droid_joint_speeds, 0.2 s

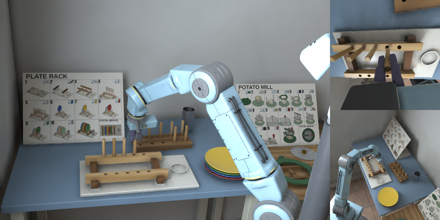R joints -7 32 -15 91 -12 53 10, 636 -51 981, 21 -13 -97, -51 -86 0, 10. Torso joints 467. Camera -153 886 1638, 52 -75 -40, -80 -59 6

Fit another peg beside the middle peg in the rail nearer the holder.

[0.01, 0.04, 0.01, -0.02, 0.02, -0.03, 0.01, 1.00, 0.000]
